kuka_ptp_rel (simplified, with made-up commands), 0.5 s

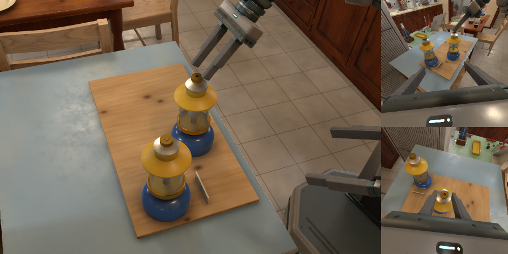R joints 85 53 -66 120 -120 94 64, 670 -302 287, 63 -6 -78, -9 -100 1, 46. L joints 51 31 -24 119 -102 81 1, 611 69 303, 35 -79 -51, -90 -44 7, 128. Torso joints 717. Camera 1146 358 929, -39 -57 -73, -85 52 5

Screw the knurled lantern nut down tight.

R: PTP_REL {A1 1.07, A2 1.19, A3 0.43, A4 -4.53, A5 8.19, A6 -4.25, A7 -21.72}
